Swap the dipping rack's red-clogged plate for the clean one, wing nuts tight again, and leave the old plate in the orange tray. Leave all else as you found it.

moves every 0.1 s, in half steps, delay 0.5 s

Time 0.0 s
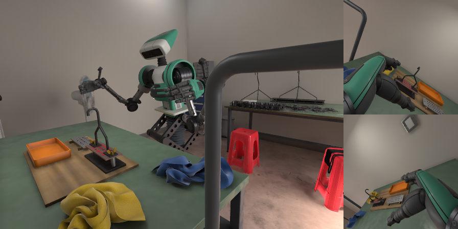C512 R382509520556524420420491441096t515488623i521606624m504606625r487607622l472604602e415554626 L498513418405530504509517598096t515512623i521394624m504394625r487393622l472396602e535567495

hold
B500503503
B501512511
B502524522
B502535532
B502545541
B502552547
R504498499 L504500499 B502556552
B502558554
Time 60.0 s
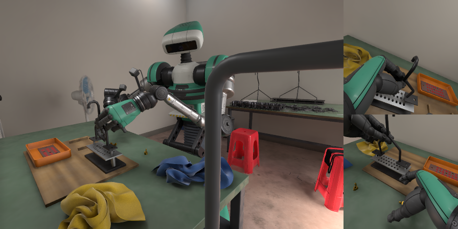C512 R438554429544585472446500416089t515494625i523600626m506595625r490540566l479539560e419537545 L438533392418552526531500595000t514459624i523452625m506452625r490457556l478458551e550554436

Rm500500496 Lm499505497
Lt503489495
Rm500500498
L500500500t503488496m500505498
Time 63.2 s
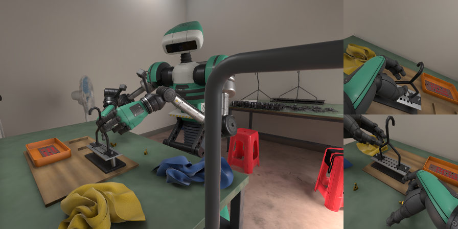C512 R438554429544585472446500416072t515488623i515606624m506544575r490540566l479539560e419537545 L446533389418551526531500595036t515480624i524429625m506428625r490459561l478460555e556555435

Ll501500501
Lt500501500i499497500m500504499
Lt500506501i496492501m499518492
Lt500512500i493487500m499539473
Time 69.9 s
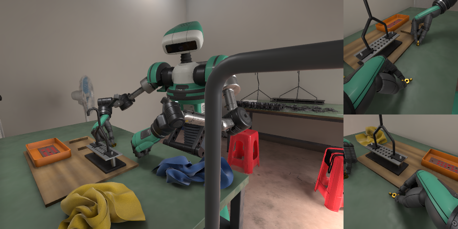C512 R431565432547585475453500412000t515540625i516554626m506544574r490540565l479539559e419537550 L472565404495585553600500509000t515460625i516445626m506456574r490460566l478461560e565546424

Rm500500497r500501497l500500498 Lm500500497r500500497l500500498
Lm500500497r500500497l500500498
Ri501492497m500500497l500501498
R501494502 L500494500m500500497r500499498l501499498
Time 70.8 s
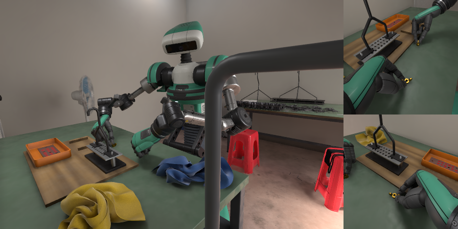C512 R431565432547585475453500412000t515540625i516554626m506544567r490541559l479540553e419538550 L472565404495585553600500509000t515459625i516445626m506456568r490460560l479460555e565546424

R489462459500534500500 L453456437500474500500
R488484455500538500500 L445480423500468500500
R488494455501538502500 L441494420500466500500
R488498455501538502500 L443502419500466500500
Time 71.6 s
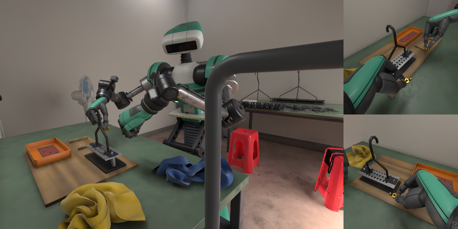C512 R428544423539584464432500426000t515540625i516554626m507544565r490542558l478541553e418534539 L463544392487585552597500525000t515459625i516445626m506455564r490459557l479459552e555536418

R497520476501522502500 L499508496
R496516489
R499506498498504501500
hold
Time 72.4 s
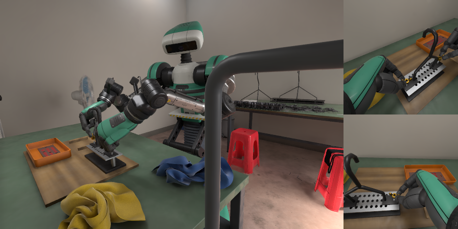C512 R424547407520585451407500463000t515540625i516554626m507544565r490542558l478541553e425536520 L451547376475585547589500546000t515459625i516445626m506455564r490459557l479459552e546529417

R503510503e497498505 L500508500
R503510501 L498508501
R500506500 L501508502
R500506500 L501506502
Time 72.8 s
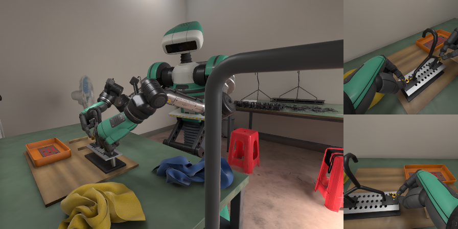C512 R424547408520584450407500463000t515540625i516554626m507544565r490542558l478541553e425536521 L451547376475585547589500546000t515459625i516445626m506455564r490459557l479459552e546530417

hold
hold
hold
Rt501504499i501496499 Lt501496499i501504499
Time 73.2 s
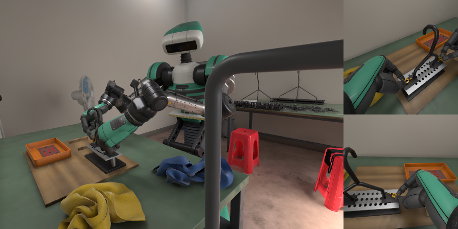C512 R424550408519584450407500463000t515540625i516554626m507544565r490542558l478541553e424537522 L451549376475585547589500546000t515459625i516446626m506455564r490459557l479459552e546530417

Rt500499500i500499500 Lt501500500i500501500
Ri500501500 Lt500501500i500499500
Rt500498500i500501500 Lt500502500i500498500
Rt500498500i500502500 Lt500502500i500498500
Rt500497500i499503500 Lt500503500i499497500
Rt500494500i499506499m500499503r500500502l500500502 Lt501508500i499495500m500500502r500500502l500501502
Rm500498504 Lm500503504l500500503
Ri500503500m500500507r500499506l501499505 Lt501504500m500502505r500501506l500501503
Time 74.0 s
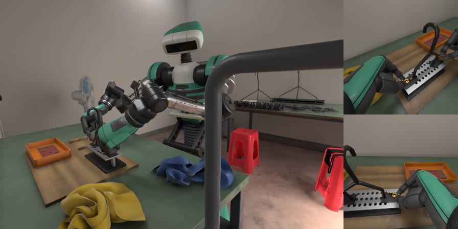C512 R424550408520585450407500463000t515539625i516555626m507544565r490542558l478541553e424537522 L451550376475585547589500546000t514460625i516445626m506455564r490459557l479459552e546531417

Rm500500505 Lm500500503r500501504
Rm500501504r500499505l500499504 Lm500500502l501502504
Rr500500502 Lm500500502r500500502
R501500502499492503500t500497500i499503500m500500502r500500502 L504492501497500503500t500503500i500497500m500500502
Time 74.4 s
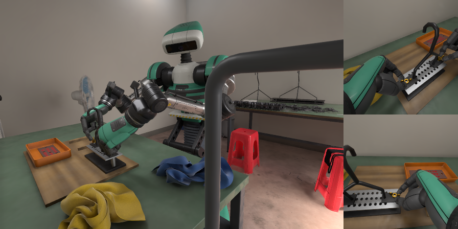C512 R424550408520584450407500463000t515536625i516558626m507544565r490542558l478541553e425537522 L451550376475585547589500546001t514464625i516442626m507455565r490459558l479459552e546531417

R502500506494480508500 L511482501494498508500m500500502r500500502l500500502
R502500508491470511500t500496500i499504500 L520478504493498513500t500504500i500496500m500500502r500500502
R504500507489466512500t501496500i500504500 L529482506492500515500t500504500i500496500m500500502e549524502
R504502505487466512500 L533492511492500515500m500500502
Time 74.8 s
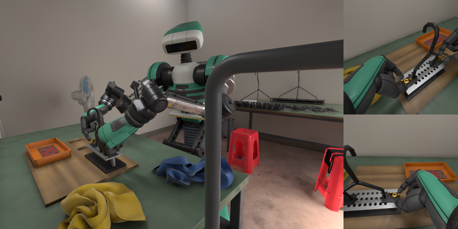C512 R424550408520584450407500463005t515533625i516561626m507543573r490540565l479539558e425537522 L451550376475585547589500546005t515468625i515439626m507457570r490460563l479461557e546531417

R504504505487466512500t500495500i500505500 L533502517492500515500t500504500i500495500
R502504506489464512500t500497500i500503500 L526512521494500514500
R500506506489464512500t500494500i500506500 L519520519494500514500t500506500i499494500
R496506508489468512500t500497500i500502500 L511526515492500515500t500503500i499498500
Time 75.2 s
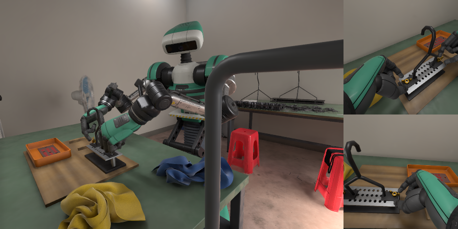C512 R424550409522584450414493449010t514529625i515565626m507543574r490540566l478539559e422537528 L454547376469585544588508547010t515472625i516435626m507457572r491460565l479461559e553535418

R496504508490476509500t500493500i500507500 L509524510491498518500t500507500i500494500
R496502508492480509500 L508518506493498513500
R498502507494480506500 L505508503498500507500
R497500505495484506500
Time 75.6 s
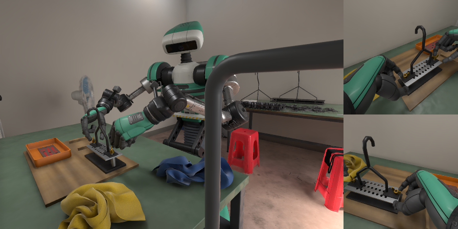C512 R425551410527582449428482433016t515525625i515569626m507543574r490540566l478539559e420536534 L459547379461584539587518546016t515475625i516431626m507457574r491460566l479461560e561540420

hold
R498500501
R500500500
hold
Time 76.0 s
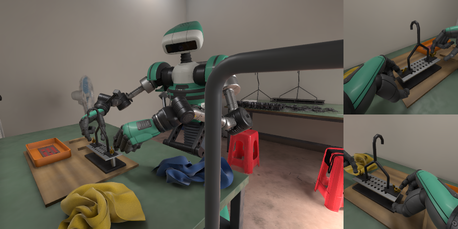C512 R425552411530581450444472422026t515519625i515576626m507543574r490540566l478539559e418535539 L461552381452581534584530546026t515482625i515424626m507457574r491460566l479461560e567547425

hold
hold
R502500499
hold
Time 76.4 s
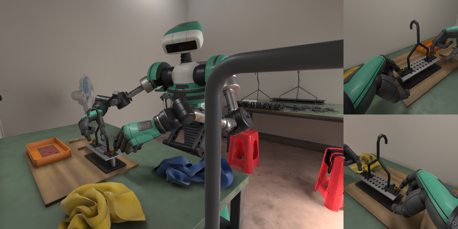C512 R425552412531581450450469419028t515517625i515577626m507543574r490540566l478539559e417533540 L461552381452581534583531546028t515483625i515423626m507457574r491460566l479461560e567547425

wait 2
R508500518 L491498486
R516498533e493494531 L481498472
R529498525 L469498480
R539498505 L463500501i499498500
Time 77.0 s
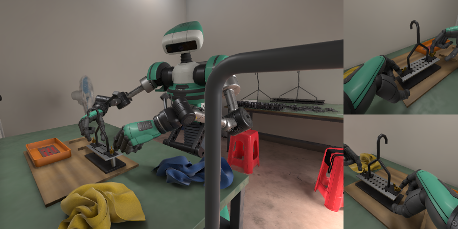C512 R425552412532581450450469419028t515517625i515577626m507543574r490540566l478539559e418533540 L461552381452581534583531546028t515483625i515423626m507457574r491460566l479461560e567547425

R538500482i500498500 L467500523
R527500466i500497500 L480498538
R505500461i500499499 L502500541
R484500463 L523500535
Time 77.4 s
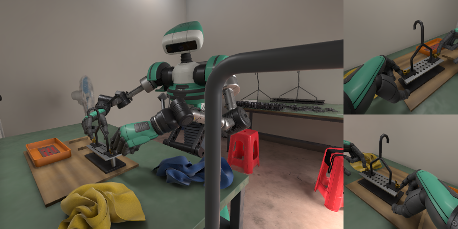C512 R427552416531581450450469419029t515517625i515579626m507543574r490540566l478539559e417533543 L459552378452580534584531546027t515483625i516425626m507457574r491460566l479461560e564546424

R466500477 L537500518
R459500496i500503500 L542500500i501501499
R462500518 L535500479i501502499
R473500536i500502501 L520500462i500502499
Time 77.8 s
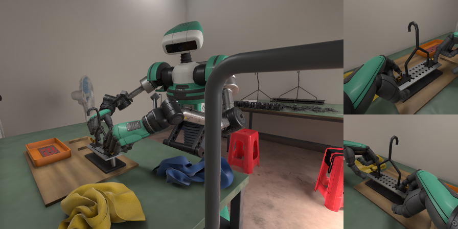C512 R433552411532581450450469419028t515517625i515575626m507543574r490540566l478539559e418535540 L453552383452581534583531546029t515484625i514422626m507457574r491460566l479461560e560546424

R496500541 L498500459i500501500
R516500537 L477498465
R534500523 L464500484
R542500506i500497500 L459500502i499498501
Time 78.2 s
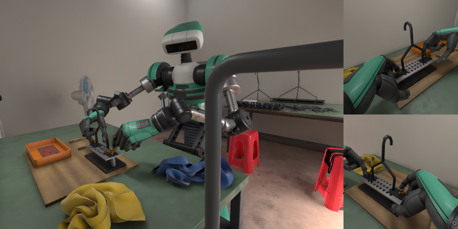C512 R427552408532581450451469419028t515517625i515576625m507543574r490540566l478539559e418534536 L460552385451581534583531546029t515484625i515422625m507457574r491460566l479461560e567549426

R539500484 L467500523
R527498466i500497500 L480498538
R504498459i500499499 L502502541
R484500463e499490465 L521500535
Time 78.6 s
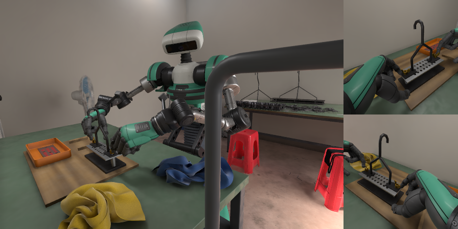C512 R428553416531581450450469419030t515517625i515579626m507543574r490540566l478539559e417534544 L458552378452580535584531545027t515484625i516425625m507457574r491460566l479461560e562545424

R468500477 L537500518
R458500494i500503500 L542500500
R462500518 L535500477
R473500536i500502501 L522500462i500503500
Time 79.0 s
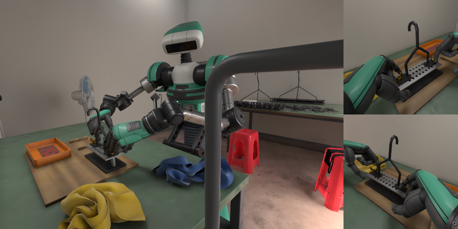C512 R433553411532581450450469419028t515517625i515575626m507543574r490540566l478539559e419536540 L453552383452581534583531546029t515484625i514422626m507457574r491460566l479461560e560546424

R496500541 L498500461i500502499
R516500539 L477498467
R532500523 L461498483
R541500504 L458500500i500497500
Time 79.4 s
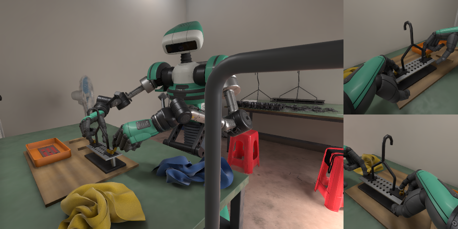C512 R427553408532581450450469419028t515517625i515576625m507543574r490540566l478539559e418534535 L460552385451581534583531546029t515484625i515422626m507457574r491460566l479461560e567549426

R540500481i500497500 L467500523i500497501
R530500468500498500500 L482498537i500497501
R505498461 L502500541i500497501
R484498463i500500499 L521500535i500499500
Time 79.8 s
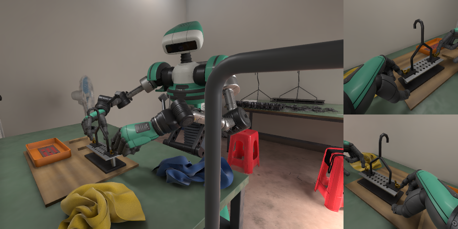C512 R428553416531581450450469419030t515517625i515579626m507543574r490540566l478539559e417534544 L457552378452580534584531545027t515484625i515426625m507457574r491460566l479461560e562545424

R466498477 L537500518i500501500
R458500494i500502500 L542500500
R461500516i500503500 L535500479i501504500
R475502535i500503500 L520500464
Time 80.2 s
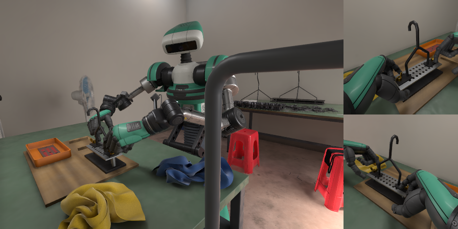C512 R433553410532581450451469419028t515517625i515575626m507543574r490540566l478539559e419536538 L453552384452581534583531546029t515484625i515421626m507457574r491460566l479461560e562547425

R496500541e488490543 L498500459i500503499
R516500539 L477500465
R532500523 L463500482
R542500506i500498501 L459500502i499497500
